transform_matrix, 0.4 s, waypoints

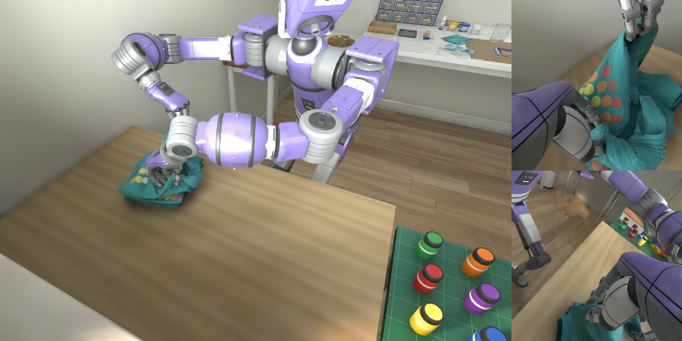R 462 -200 927, 0 1 -100, -25 97 1, 0, tips 14 33 124, 21 48 125, 5 49 127, -13 48 122. L 593 -111 854, -4 -1 -100, -18 98 0, 17, tips 15 -31 124, 21 -62 125, 4 -63 126, -13 -64 122. Base. Camera 897 420 1404, -58 -45 -67, -61 79 -1
right matrix: -0.969 -0.247 -0.005 0.462 -0.247 0.969 0.012 -0.200 0.002 0.013 -1.000 0.927; gripper: 0.000; thumb: 0.014 0.033 0.124; index: 0.021 0.048 0.125; middle: 0.005 0.049 0.127; ring: -0.013 0.048 0.122
left matrix: -0.983 -0.180 -0.041 0.593 -0.180 0.984 -0.006 -0.111 0.041 0.002 -0.999 0.854; gripper: 0.017; thumb: 0.015 -0.031 0.124; index: 0.021 -0.062 0.125; middle: 0.004 -0.063 0.126; ring: -0.013 -0.064 0.122
base: 0.000 0.000 0.000

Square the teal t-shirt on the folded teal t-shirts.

right matrix: -0.969 -0.247 -0.004 0.462 -0.247 0.969 0.011 -0.200 0.001 0.012 -1.000 0.927; thumb: 0.020 0.069 0.108; index: 0.018 0.029 0.115; middle: 0.005 0.037 0.120
left matrix: -0.983 -0.180 -0.034 0.592 -0.180 0.984 -0.001 -0.110 0.034 0.006 -0.999 0.857; gripper: 0.031; thumb: 0.015 -0.025 0.124; index: 0.021 -0.071 0.125; middle: 0.004 -0.069 0.125; ring: -0.012 -0.069 0.122
